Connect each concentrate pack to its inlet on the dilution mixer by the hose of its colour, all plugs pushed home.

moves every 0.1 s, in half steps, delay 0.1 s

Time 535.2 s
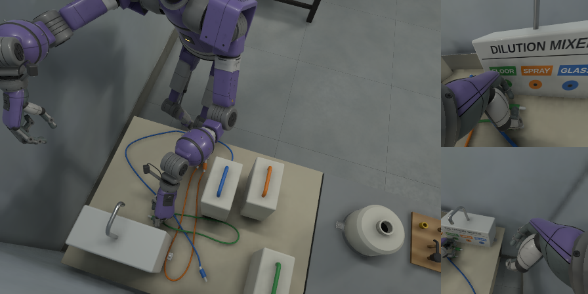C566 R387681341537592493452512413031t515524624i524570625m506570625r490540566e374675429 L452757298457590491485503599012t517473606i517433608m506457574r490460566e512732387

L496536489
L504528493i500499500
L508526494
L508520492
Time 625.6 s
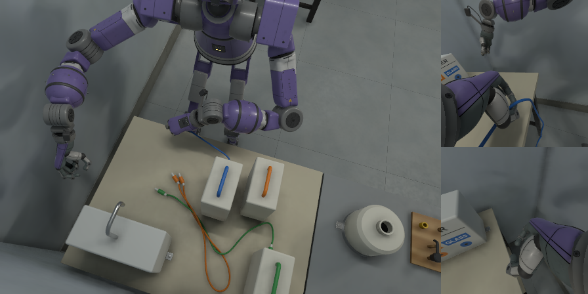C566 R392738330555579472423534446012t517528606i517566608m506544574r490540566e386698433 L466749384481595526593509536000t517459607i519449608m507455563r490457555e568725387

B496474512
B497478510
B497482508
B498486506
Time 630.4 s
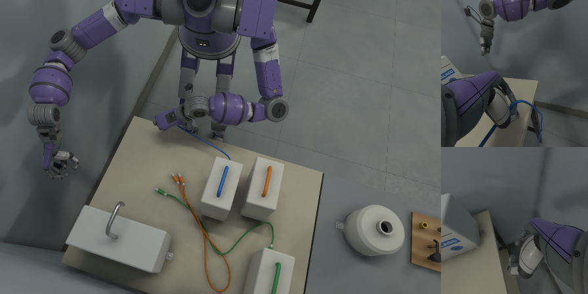C566 R384738330556579474426534443012t517528606i517566608m506544574r490540566e375698433 L456749387480595525591509540000t517459607i519449608m507455563r490457555e560725393

hold
hold
hold
hold
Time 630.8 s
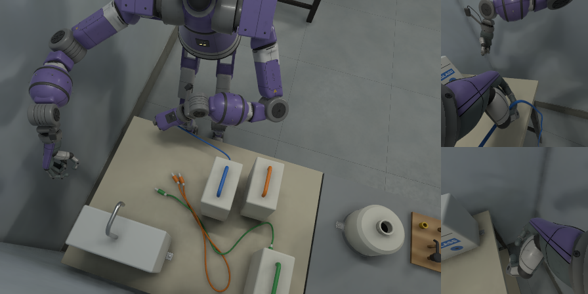C566 R384738330556579474426534443012t517528606i517566608m506544574r490540566e375698433 L456749387480595525591509540000t517459607i519449608m507455563r490457555e560725393

hold
hold
hold
hold
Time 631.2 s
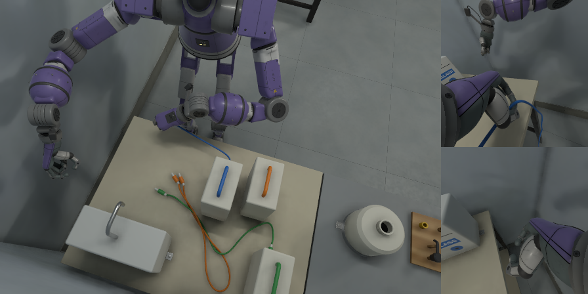C566 R384738330556579474426534443012t517528606i517566608m506544574r490540566e375698433 L456749387480595525591509540000t517459607i519449608m507455563r490457555e560725393

hold
hold
hold
hold
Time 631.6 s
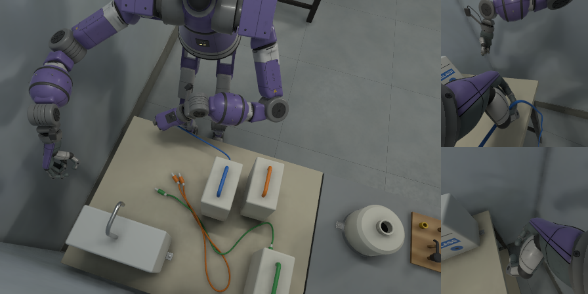C566 R384738330556579474426534443012t517528606i517566608m506544574r490540566e375698433 L456749387480595525591509540000t517459607i519449608m507455563r490457555e560725393

hold
hold
hold
hold
hold
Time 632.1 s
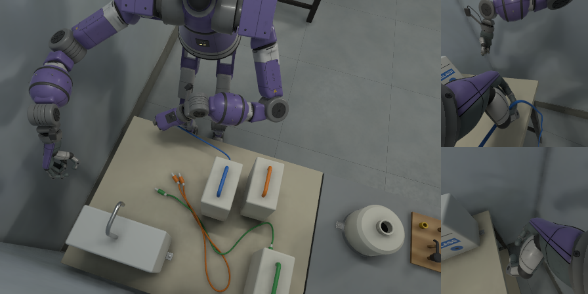C566 R384738330556579474426534443012t517528606i517566608m506544574r490540566e375698433 L456749387480595525591509540000t517459607i519449608m507455563r490457555e560725393

hold
hold
hold
hold
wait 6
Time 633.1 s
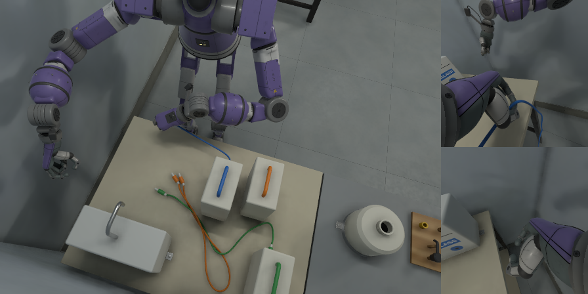C566 R384738330556579474426534443012t517528606i517566608m506544574r490540566e375698433 L456749387480595525591509540000t517459607i519449608m507455563r490457555e560725393

hold
hold
hold
hold
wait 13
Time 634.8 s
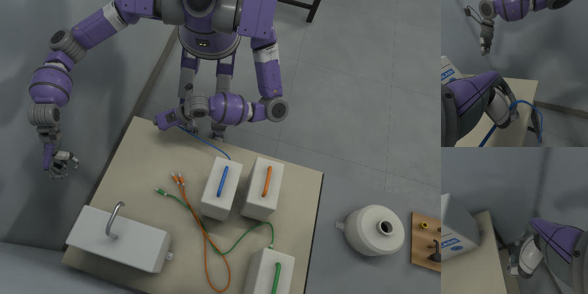C566 R384738330556579474426534443012t517528606i517566608m506544574r490540566e375698433 L456749387480595525591509540000t517459607i519449608m507455563r490457555e560725393

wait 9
L498488498502500502500
L499472496503500505500
L498450491503498507500
L496432489504498509500
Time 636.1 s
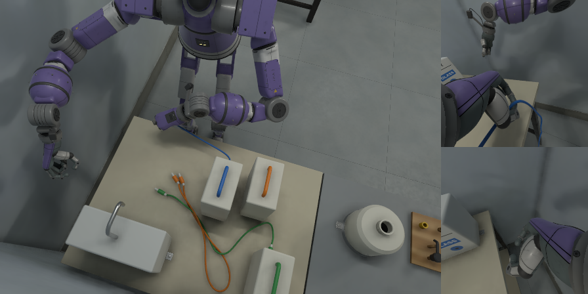C566 R384738330556579474426534443012t517528606i517566608m506544574r490540566e375698433 L456745387478594526591510540000t517459607i519449608m507455563r490457555e560724392

L495412485508498512500
L496402483509498512500
L494394482509498514500
L494392482509498514500
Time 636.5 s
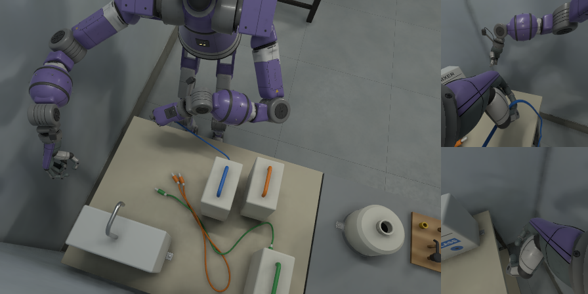C566 R384738330556579474426534443012t517528606i517566608m506544574r490540566e375698433 L455727383470590531589516542000t517459607i519449608m507455563r490457555e558719386

L494388482509496514500
L494390482509496512500
L494394482508494510500
L494396480507492506500
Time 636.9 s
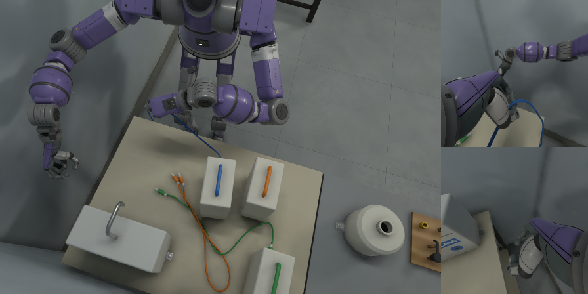C566 R384738330556579474426534443012t517528606i517566608m506544574r490540566e375698433 L454704379460585535586522546000t516459607i519450608m507455563r490457555e554711379

L492396482506490501500
L492396482504490499500
L494398482503490497500
L494394482503488495500
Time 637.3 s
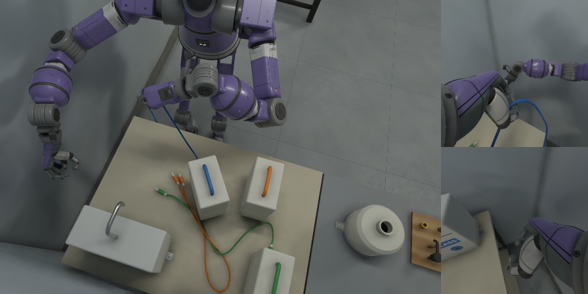C566 R384738330556579474425534443012t517528606i517566608m506544574r490540566e375698433 L452683375457583536583521552000t516459607i519450608m507455563r490457555e548698371

L491394484503488495500
L491392484503488497500
L494398482501488496500
L496402483501490496500
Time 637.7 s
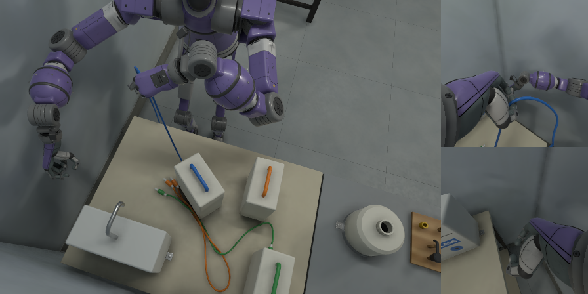C566 R384738330556579474426534443012t517528606i517566608m506544574r490540566e375698433 L451662372457583534579517559000t516459607i519449608m507455563r490457555e541680366

L496414483500492498500
L496422483500494500500e484430498
L496426483e500426502
L495430485498498500500e505426505
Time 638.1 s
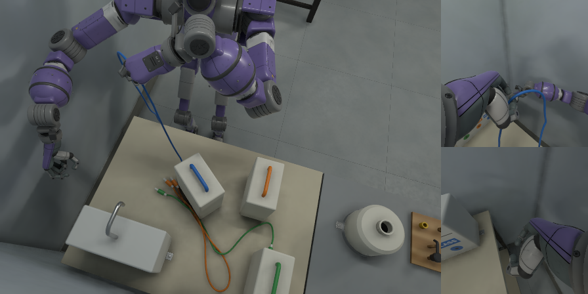C566 R384738330556579474426534443012t517528606i517566608m506544574r490540566e375698433 L450645368456584533576515563000t516459607i519450608m507455563r490457555e538665366

L496436483498498500500
L493438484498498502500
L494442482498496502500
L495448478
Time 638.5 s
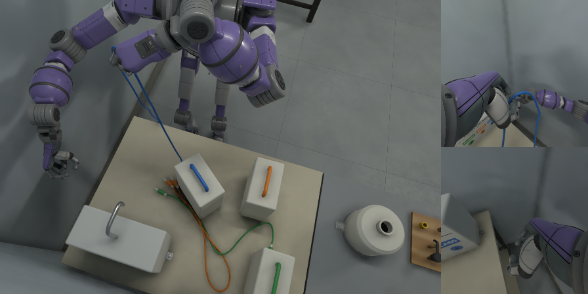C566 R384738330556579474426534443012t517528606i517566608m506544574r490540566e375698433 L449632364456584531575516564000t516459607i519450608m507455563r490457555e536653367

L493458470500494502500
L492468463500490502500
L490482455500488500500
L489490448502486498500
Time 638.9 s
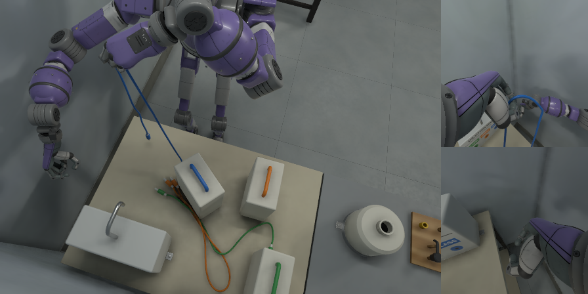C566 R384738330556579474426534443012t517528606i517566608m506544574r490540566e375698433 L447624357454584529572516568000t516459607i519449608m507455563r490457555e532647369

L486498443502486498500
L486500445502486500500
L488500444502484500500
L489500442502484500500
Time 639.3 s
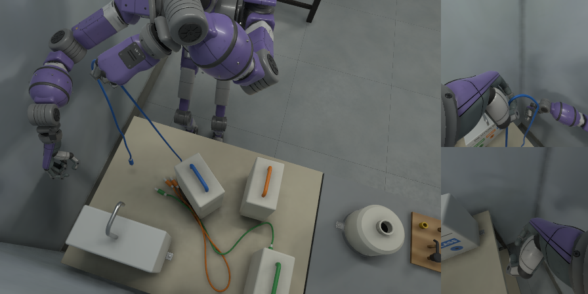C566 R384738330556579474425534443012t517528606i517566608m506544574r490540566e375698433 L444625346451583526565514575000t516459607i519450608m507455563r490457555e529645370

L488502444502484498500
L488502444502484498500
L488500452502486498500
L491500459502488500500
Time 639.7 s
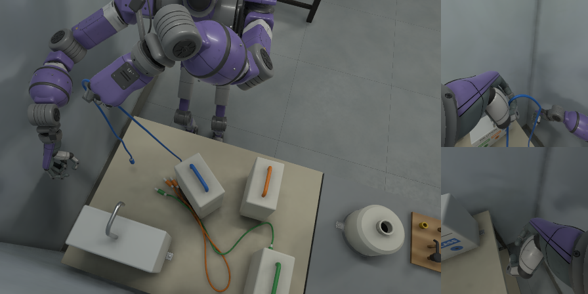C566 R384738330556579474425534443012t517528606i517566608m506544574r490540566e375698433 L442625334449583523556512582000t516459607i519450608m507455563r490457555e524642372

L492498472500492500500
L496496481500494500500
L498496491
hold
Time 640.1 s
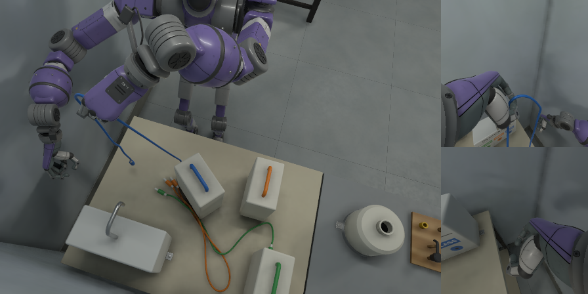C566 R384738330556579474426534443012t517528606i517566608m506544574r490540566e375698433 L440626328448582521552511585000t516459607i519450608m507455563r490457555e521640373

hold
hold
hold
hold
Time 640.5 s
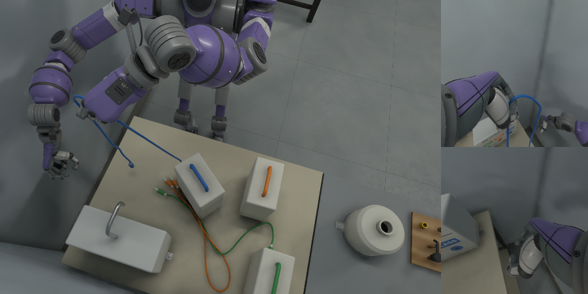C566 R384738330556579474426534443012t517528606i517566608m506544574r490540566e375698433 L440626328447582521551511585000t516459607i519450608m507455563r490457555e521640373

hold
hold
hold
hold
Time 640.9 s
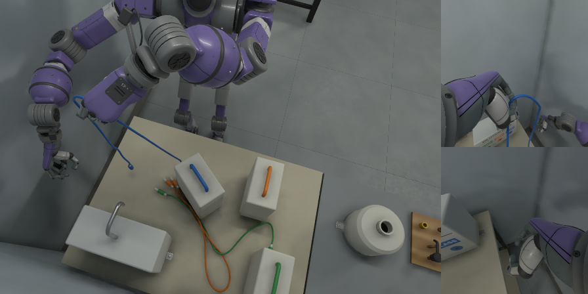C566 R384738330556579474426534443012t517528606i517566608m506544574r490540566e375698433 L440626328447582521551511585000t516459607i519450608m507455563r490457555e521640373

hold
hold
hold
hold
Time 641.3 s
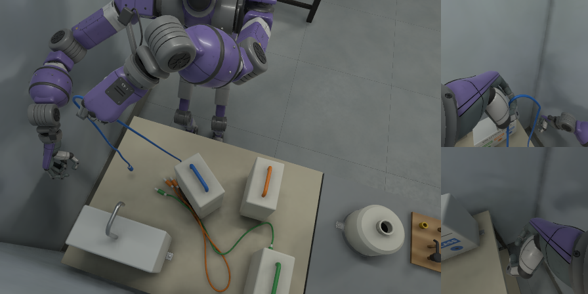C566 R384738330556579474426534443012t517528606i517566608m506544574r490540566e375698433 L441626328447582521551511585000t516459607i519450608m507455563r490457555e521640373

hold
hold
hold
hold
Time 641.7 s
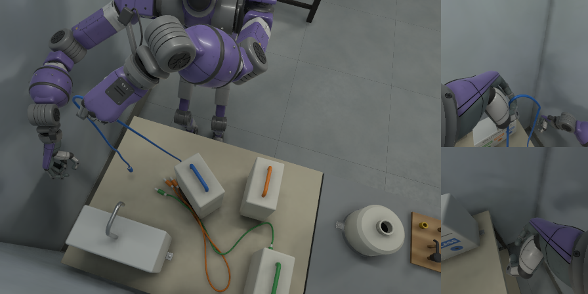C566 R384738330556579474426534443012t517528606i517566608m506544574r490540566e375698433 L441626328447582521551511585000t516459607i519450608m507455563r490457555e521640373

hold
hold
hold
hold
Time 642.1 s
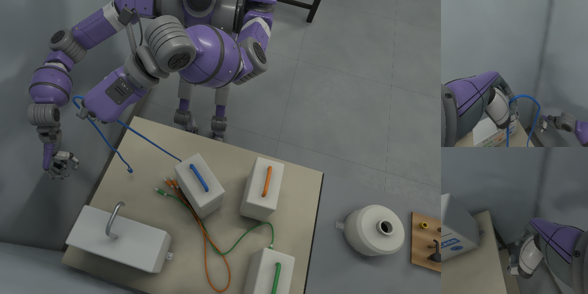C566 R384738330556579474426534443012t517528606i517566608m506544574r490540566e375698433 L441626328447582521551511585000t516459607i519450608m507455563r490457555e521640373

hold
hold
hold
hold
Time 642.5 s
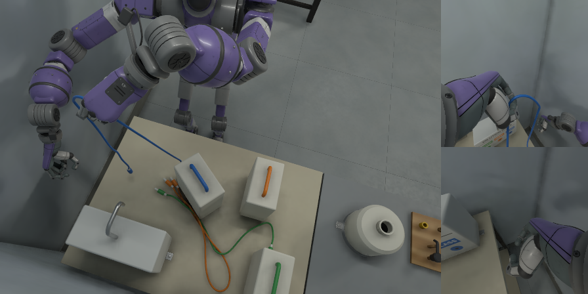C566 R384738330556579474426534443012t517528606i517566608m506544574r490540566e375698433 L440626328447582521551511585000t516459607i519450608m507455563r490457555e521640373

hold
hold
L499498494498500500500
L497502485496498501500
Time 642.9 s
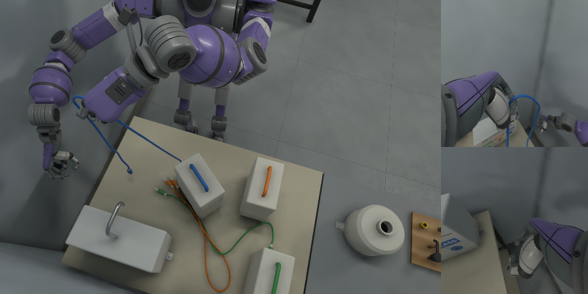C566 R384738330556579474426534443012t517528606i517566608m506544574r490540566e375698433 L440626327447582521551511585000t516459607i519450608m507455563r490457555e521640373

L496508474493498503500
L496512464491498504500
L494518454489498504500
L493522451489496504500
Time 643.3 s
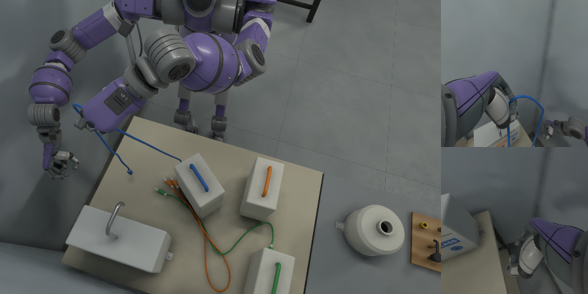C566 R384738330556579474426534443012t517528606i517566608m506544574r490540566e375698433 L439629320445582515550518585000t516459607i519450608m507455563r490457555e520642373

L491526467493498505500
L492526490
L495526521504502501500
L496526552511504498500e533530483
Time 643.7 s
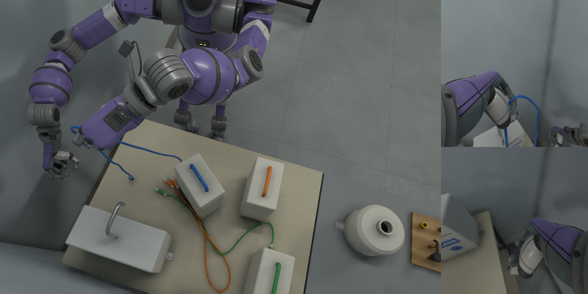C566 R384738330556579474426534443012t517528606i517566608m506544574r490540566e375698433 L438634317443581513549521585000t517459607i519450608m507455563r490457555e521647371

L499528576517506496500
L497530592522506495500
L498532598524508495500
L496530598524508495500
